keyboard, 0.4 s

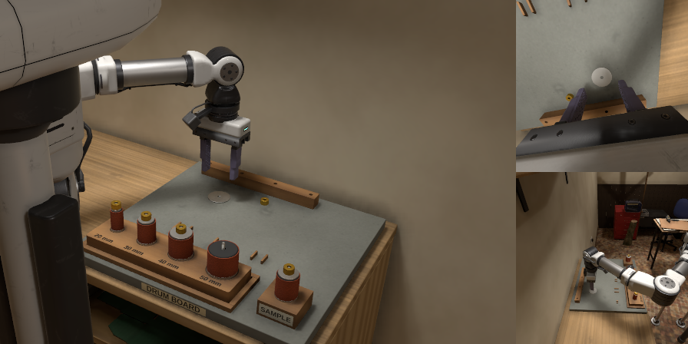R -43 562 1088, 0 100 0, -88 0 47, 58. Base. Camera 1455, 3 46 89, 100 -7 0

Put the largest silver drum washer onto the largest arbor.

> d1 f9
